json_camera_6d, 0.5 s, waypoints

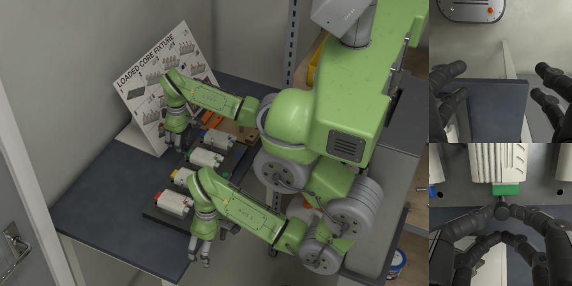R -112 6 1810, 2 72 70, -44 63 -63, 12, tips 18 -12 146, 18 16 146, -18 6 146, -18 -4 146. L -16 281 1499, 2 72 70, -45 63 -63, 80, tips 19 48 146, 18 -48 146, -18 -48 146, -18 48 147. Base. Camera 1355, -2 -71 -70
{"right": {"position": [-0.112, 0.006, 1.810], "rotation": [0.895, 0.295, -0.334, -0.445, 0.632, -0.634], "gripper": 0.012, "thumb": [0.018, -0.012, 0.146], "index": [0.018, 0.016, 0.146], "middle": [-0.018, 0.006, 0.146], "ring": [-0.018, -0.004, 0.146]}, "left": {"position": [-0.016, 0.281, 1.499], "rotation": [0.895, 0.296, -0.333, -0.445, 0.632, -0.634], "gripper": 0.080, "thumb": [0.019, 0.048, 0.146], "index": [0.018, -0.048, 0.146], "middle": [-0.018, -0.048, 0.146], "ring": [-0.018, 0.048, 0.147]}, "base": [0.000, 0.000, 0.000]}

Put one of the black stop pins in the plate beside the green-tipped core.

{"right": {"position": [-0.107, 0.013, 1.816], "rotation": [0.895, 0.295, -0.333, -0.445, 0.633, -0.634], "gripper": 0.000, "thumb": [0.018, 0.003, 0.139], "index": [0.018, -0.007, 0.136], "middle": [-0.018, -0.015, 0.134], "ring": [-0.018, 0.017, 0.133]}, "left": {"position": [-0.016, 0.281, 1.499], "rotation": [0.895, 0.296, -0.333, -0.445, 0.632, -0.635], "gripper": 0.080, "thumb": [0.019, 0.048, 0.146], "index": [0.018, -0.049, 0.146], "middle": [-0.018, -0.049, 0.146], "ring": [-0.018, 0.048, 0.147]}, "base": [0.000, 0.000, 0.000]}
